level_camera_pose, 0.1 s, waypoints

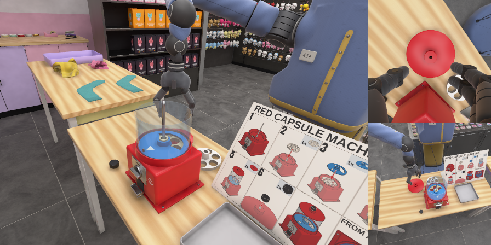R -23 370 751, -1 100 0, 100 1 -8, 81, tips 0 -53 177, 15 51 178, -15 51 178. Camera 1243, 2 48 88, 100 -4 0
R494593438499600500600501492081t500500500i500500500m500500500

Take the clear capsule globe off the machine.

R494576431500600500597500474085t500498500i500502500m500502500
